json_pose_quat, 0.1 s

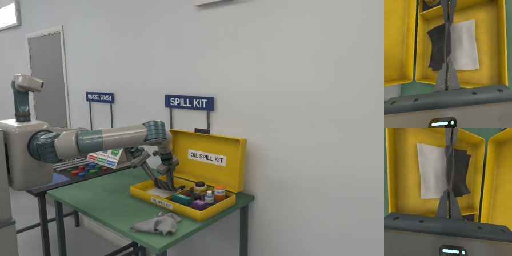R 731 -270 83, 37 24 -90, 93 -9 36, 4. L 730 -117 84, 37 -39 -84, -93 -15 -34, 4. Base. Camera -503 -1559 697, 73 66 -16, 67 -74 -1
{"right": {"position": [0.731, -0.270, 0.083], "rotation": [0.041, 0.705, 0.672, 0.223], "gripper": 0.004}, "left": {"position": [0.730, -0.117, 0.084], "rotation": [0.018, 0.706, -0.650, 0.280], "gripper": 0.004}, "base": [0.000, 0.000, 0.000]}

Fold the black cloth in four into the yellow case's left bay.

{"right": {"position": [0.706, -0.271, 0.059], "rotation": [0.040, 0.705, 0.672, 0.223], "gripper": 0.003}, "left": {"position": [0.706, -0.118, 0.061], "rotation": [0.019, 0.707, -0.650, 0.279], "gripper": 0.002}}
